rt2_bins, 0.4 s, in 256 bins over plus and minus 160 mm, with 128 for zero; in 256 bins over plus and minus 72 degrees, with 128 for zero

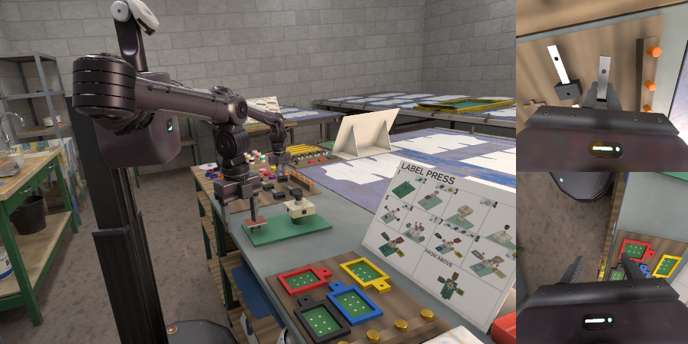R 353 -289 211, 0 0 -100, 82 57 0, 70. L 498 512 59, 1 0 -100, 100 9 1, 15. Base. Camera 429 -1051 575, -3 96 -29, 100 0 -9

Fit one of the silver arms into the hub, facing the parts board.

0 128 128 128 128 128 128 93 129 65 143 128 129 55 238 128 128 128
